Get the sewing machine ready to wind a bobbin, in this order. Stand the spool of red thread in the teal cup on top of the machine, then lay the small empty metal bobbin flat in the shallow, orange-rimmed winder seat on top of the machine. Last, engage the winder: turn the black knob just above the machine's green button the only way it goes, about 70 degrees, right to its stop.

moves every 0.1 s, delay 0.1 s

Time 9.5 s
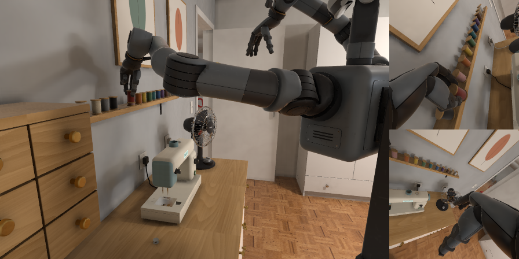C514 R571479510499600500449500586096t517487622i529606624m506607625r482607621e664461514 L442520493486599504550510414026t517474623i526431624m506431624r487458557e497503392

L537521523t501486496i499508498m500506498r500499500
L532524531t501484496i499510498m500508498
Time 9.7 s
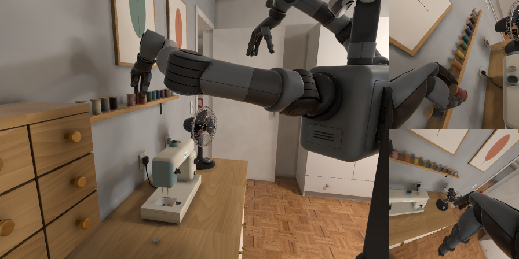C514 R571479509499600500449500586096t517487622i529606624m506607625r482607621e664461514 L452523495486599504550510414026t517474623i526431625m506431624r486458556e497502389

L530527534
L529526533t502487497i499509498m500506498
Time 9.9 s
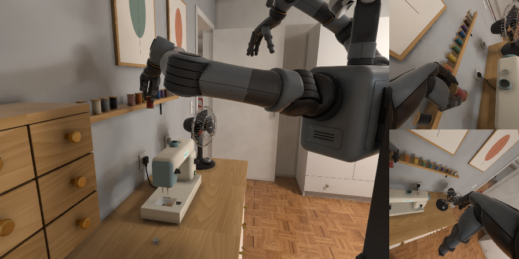C514 R571479510499600500449500586096t517487622i529606624m506607625r482607621e664461514 L459528501487599504550510414025t516473623i525431625m506431624r486457556e496504392

L529526531t502488497i499507498m500505498
L528527528t502487497i499508498m500506498
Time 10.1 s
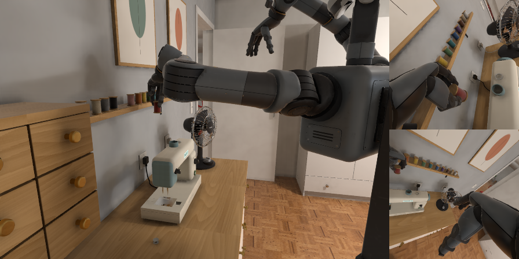C514 R571479510499600500449500586096t517487622i529606624m506607625r482607621e664461514 L465534508487599503550509414025t516474623i525432625m506432624r486457556e495508397

L525529525t501489498i499507499m500505499
L519531519
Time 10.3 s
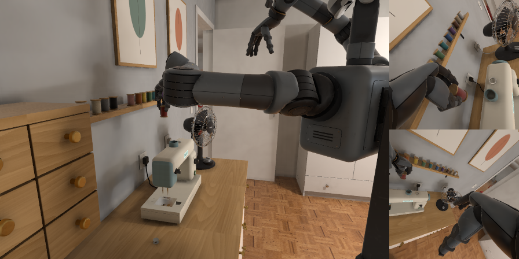C514 R571479510499600500449500586096t517487622i529606624m506607625r482607621e664461514 L471540515487599503550509414026t517474623i525432625m506432624r486457556e494512402

L512532513
L506529508e500508505
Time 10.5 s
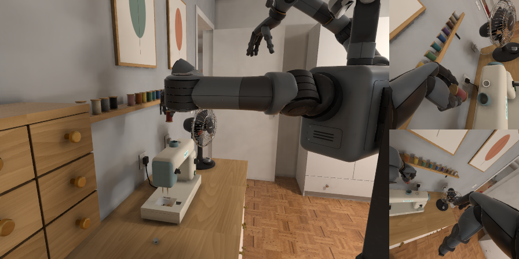C514 R571479510499600500449500586096t517487622i529606624m506607625r482607621e664461514 L476546519487599503550509414026t516474624i525432625m506432625r486457556e494515406

L503524504e500506503
L502517501
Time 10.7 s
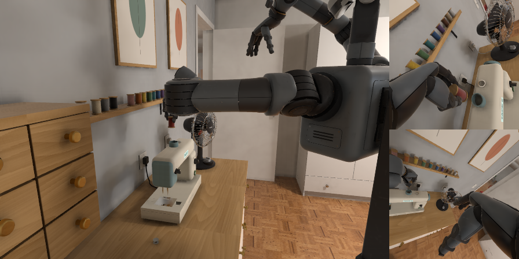C514 R571479510499600500449500586096t517487622i529606624m506607625r482607621e664461514 L477553521487599503550509414026t516475624i525432625m506432625r486457556e494517407

L501512499
L500507499
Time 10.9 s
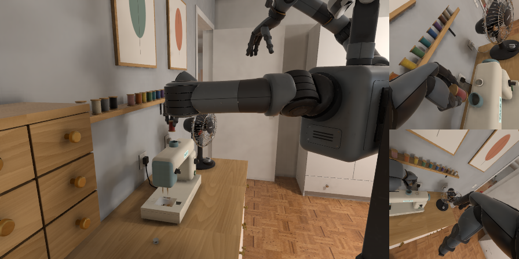C514 R571479510499600500449500586096t517487622i529606624m506607625r482607621e664461514 L478557522487599503550509414026t516475624i525432625m506432625r486457556e494519408

L500503500
hold
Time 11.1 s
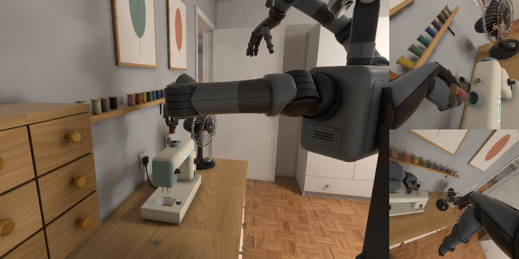C514 R571479510499600500449500586096t517487622i529606624m506607625r482607621e664461514 L478559521487599503550509414026t516475624i525432625m506432625r486457556e494520407

hold
hold
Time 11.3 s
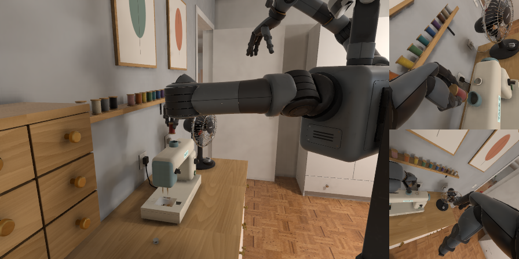C514 R571479510499600500449500586096t517487622i529606624m506607625r482607621e664461514 L478559521487599503550509414026t516475624i525432625m506432625r486457556e494520407

L500500500500500501500
hold
L501500500
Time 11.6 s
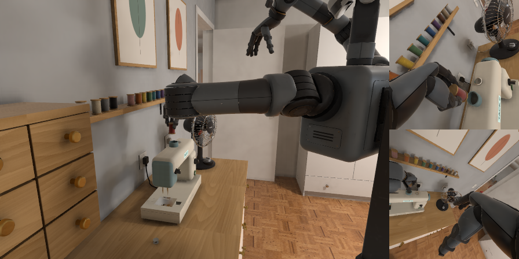C514 R571479510499600500449500586096t517487622i529606624m506607625r482607621e664461514 L477559521487599503550510414026t516475624i525432625m506432625r486457556e494520407

hold
hold
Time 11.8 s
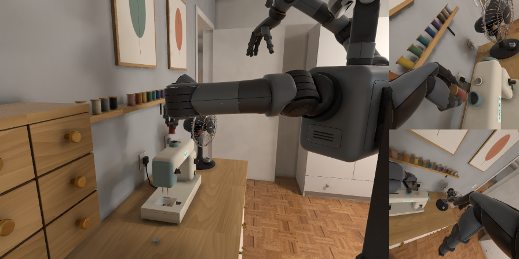C514 R571479510499600500449500586096t517487622i529606624m506607625r482607621e664461514 L478559521486599503550510414026t516475624i525432625m506432625r486457556e494520407

L499505501498500493500
L497511503496500487500t502488497m500504499
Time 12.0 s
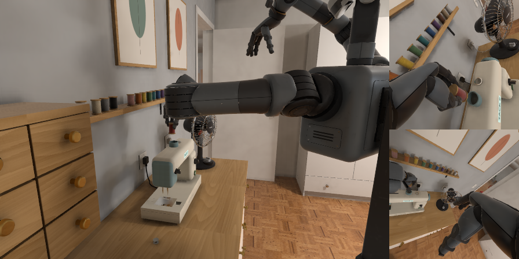C514 R571479510499600500449500586096t517487622i529606624m506607625r482607621e664461514 L478560521487599503550509414026t516475624i525432625m506432625r486457556e494520407

L496513505495500485500
L497512505495500485500i500507498
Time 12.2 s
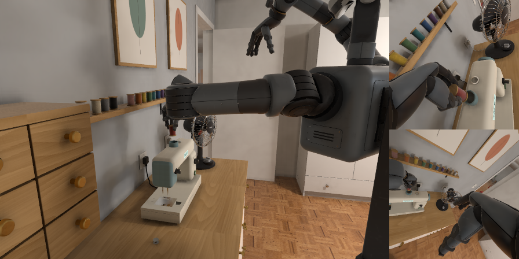C514 R571479510499600500449500586096t517487622i529606624m506607625r482607621e664461514 L477562522499600499550500414026t516474624i525432625m506432625r486457556e495520409

L498511503496500489500
L500509501498500495500
